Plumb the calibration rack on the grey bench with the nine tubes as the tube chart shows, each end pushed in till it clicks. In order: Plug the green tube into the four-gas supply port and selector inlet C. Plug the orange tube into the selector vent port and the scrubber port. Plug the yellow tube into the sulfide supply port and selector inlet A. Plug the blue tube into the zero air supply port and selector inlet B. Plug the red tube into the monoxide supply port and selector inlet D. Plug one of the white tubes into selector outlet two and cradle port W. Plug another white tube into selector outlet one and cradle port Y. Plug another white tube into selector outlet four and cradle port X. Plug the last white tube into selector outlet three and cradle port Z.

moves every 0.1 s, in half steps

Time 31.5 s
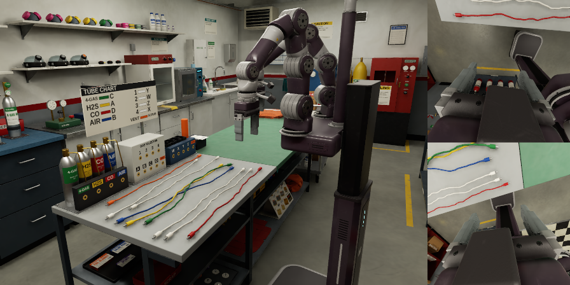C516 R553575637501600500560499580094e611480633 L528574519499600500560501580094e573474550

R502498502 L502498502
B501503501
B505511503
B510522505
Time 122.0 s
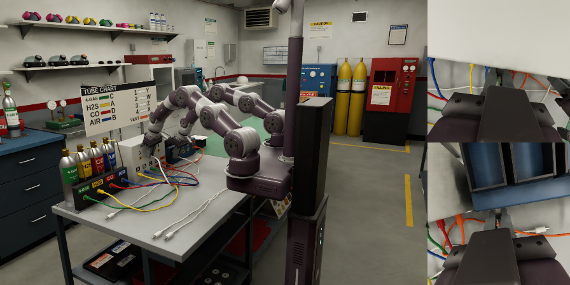C516 R442644670466592520550499586014e506547631 L414624624470591527550491586015e472542564

hold
R483496507 L484498511
R494504503500500500500 L494504503500500500500
hold
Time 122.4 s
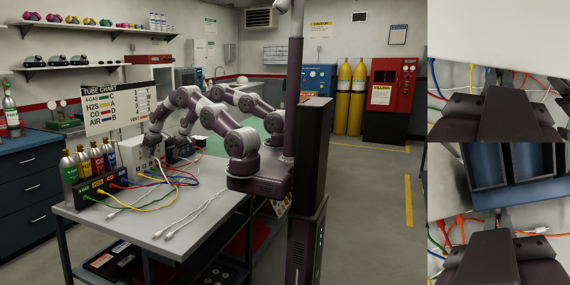C516 R442644671466592520550499586014e507547631 L414624624470591527550491586015e472542564

hold
L493504503
hold
hold
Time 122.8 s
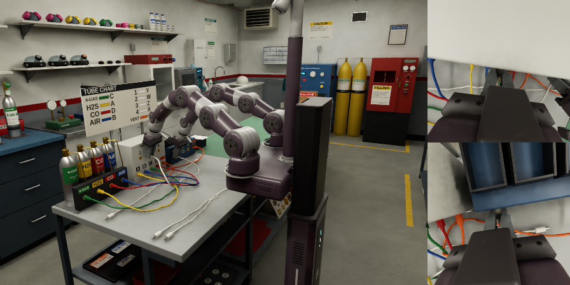C516 R442644671467592520550500586014e506547631 L414624624471592527550491586015e472542564

R498502500500500500500 L498502500500500500500
hold
hold
hold
R500498500 L500498500
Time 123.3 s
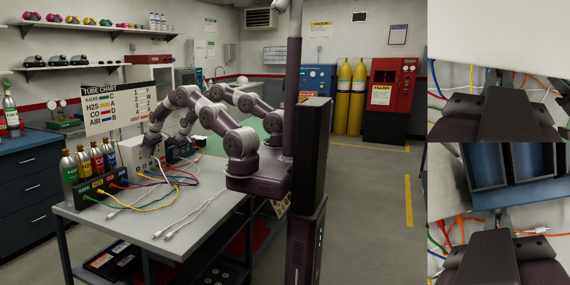C516 R442644671467592520550499586014e507546631 L414624624471592527550491586015e473541564

hold
hold
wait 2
R502498498 L502498498
hold
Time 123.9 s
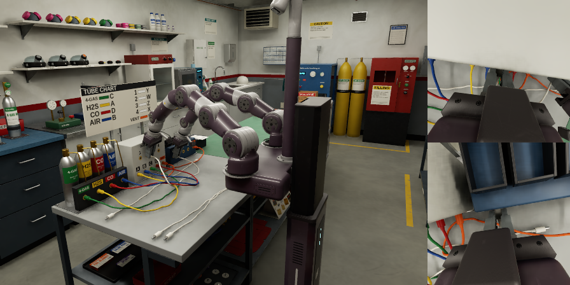C516 R442644671467592520550500587014e507546631 L414624624471592527550491586015e473541563

hold
hold
R502498500500500500510 L502498500500500500510
R502498500500500500509 L502498500500500500509
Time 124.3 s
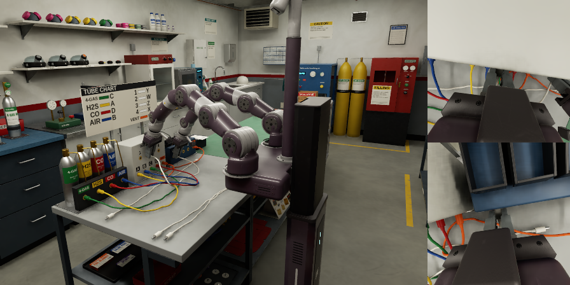C516 R442644671467592520550500587016e507546631 L414624624471592527551491586025e473541563

L502498498
R502498498
R503494495 L503494495
R509484492 L508484490
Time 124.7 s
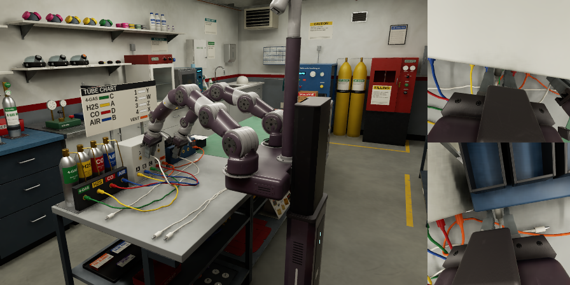C516 R442644671467592520550500586023e507545631 L414624624471592527550491586024e473540563

R520472490500506500500 L515474481500494500500
R536466485498514498500 L520464466498486498500
R546466483495524495500 L523466451495476495500
R548476487493532493500 L521476439492466491500
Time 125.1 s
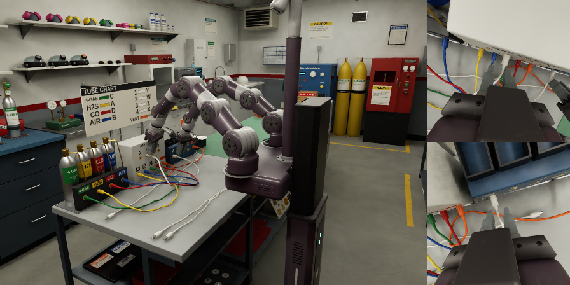C516 R450637668471593521561501579023e511537629 L418618616470593521539492592024e477532560

R549486491492538491500 L517488430490456490500
R550494494492544491500 L509496421488450490500
R547496499493548493500 L501502410488448492500
R540498505497552494500 L493510400489446494500
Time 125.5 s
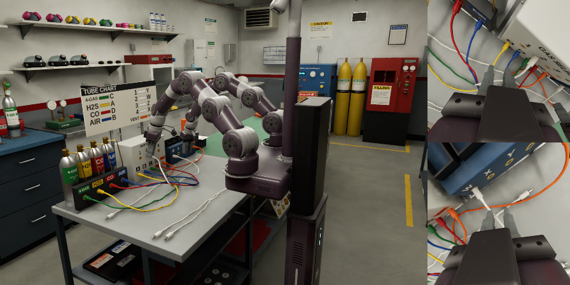C516 R460636667483596524583501556023e513533627 L419617600472596504504497600024e478527556

R532502508501552496500 L483518391491444498500
R525504512504550497500 L471528383492444502500
R517506515504546499500 L464534379493446503500
R513506516506544499500 L460538377493448505500
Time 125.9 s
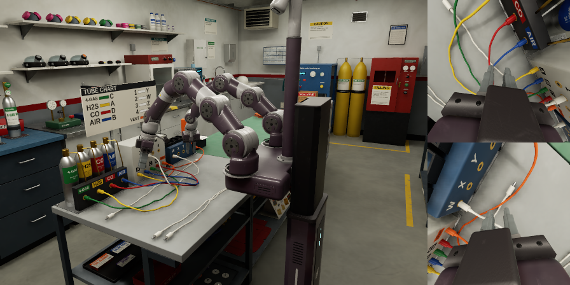C516 R464637670493595529596499527023e512534627 L414623579473596491470501595024e474526549

R511508516508542498500 L456540378493450507500
R510508519510542500500 L456540378492450510500
R508508519510540500500 L455540380492450510500
R508508519508538500500 L455540382494452509500
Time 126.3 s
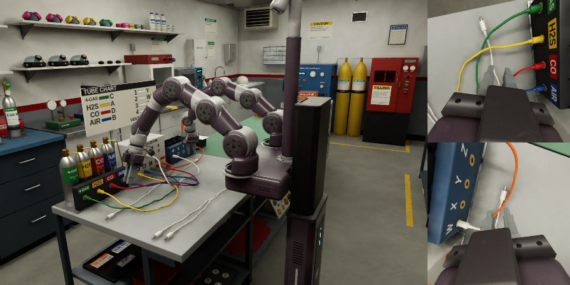C516 R466639674503593536600498497023e509539627 L404631554474594477438502578024e465531542

R508510519508534500500 L457542384494452509500
R507510517506528501500 L461540393494456509500
R509510515506526501500 L466536411493462507500
R510514519506530501500 L476528437497472505500
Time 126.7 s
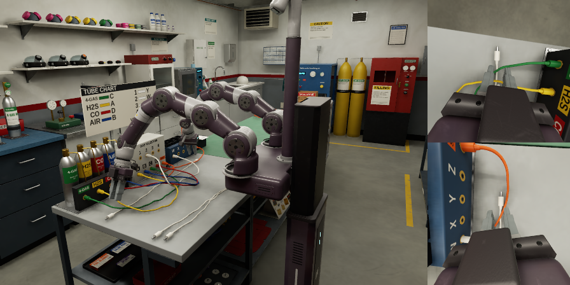C516 R467642678511592538597499474023e507544629 L395640532478591466416501555024e456540535

R512520522506530501500 L482524459499480504500
R513524524504522501500 L486524472498486502500
R512520520502516502500 L490522480498488502500
R506510511500508500500 L496510489
